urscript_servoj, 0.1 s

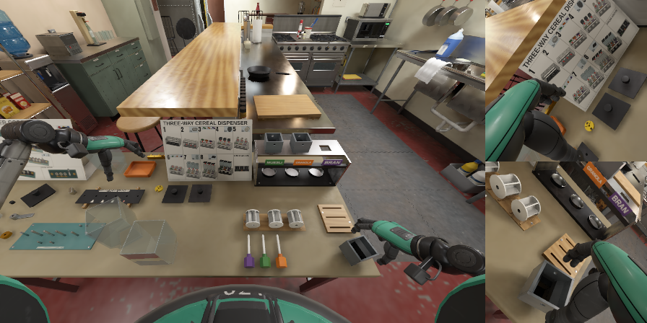R joints -40 17 37 125 57 -65 -37, 255 -394 913, 0 1 -100, 96 27 0, 80, tips 15 -1 124, 24 94 125, 7 94 125, -10 41 66, -22 39 60. L joints 6 50 12 106 65 -79 -19, 454 385 1066, 1 1 -100, -90 43 0, 96, tips 15 12 123, 21 -106 124, 4 -106 125, -13 -107 122, -28 -104 102. Torso joints 397. Base. Head 0 45. Camera 86 0 1458, 70 0 -71, 0 -100 0
servoj([-0.7049, 0.2919, 0.6472, 2.1897, 0.9911, -1.1410, -0.6512]) # right
rq_move(43) # right
set_thumb([0.015, -0.001, 0.124]) # right
set_index([0.024, 0.094, 0.125]) # right
set_middle([0.007, 0.094, 0.125]) # right
set_ring([-0.010, 0.041, 0.066]) # right
set_little([-0.022, 0.039, 0.060]) # right
servoj([0.0976, 0.8645, 0.2117, 1.8559, 1.1282, -1.3818, -0.3353]) # left
rq_move(0) # left
set_thumb([0.015, 0.012, 0.123]) # left
set_index([0.021, -0.106, 0.124]) # left
set_middle([0.004, -0.106, 0.125]) # left
set_ring([-0.013, -0.107, 0.122]) # left
set_little([-0.028, -0.104, 0.102]) # left
set_torso([0.397])
set_base([0.000, 0.000, 0.0000])
set_head([-0.0012, 0.7839])

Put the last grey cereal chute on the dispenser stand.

servoj([-0.6995, 0.2764, 0.6015, 2.1587, 0.9447, -1.1011, -0.6597]) # right
rq_move(42) # right
set_little([-0.021, 0.039, 0.059]) # right
set_base([0.000, 0.000, 0.0002])
set_head([-0.0024, 0.7831])
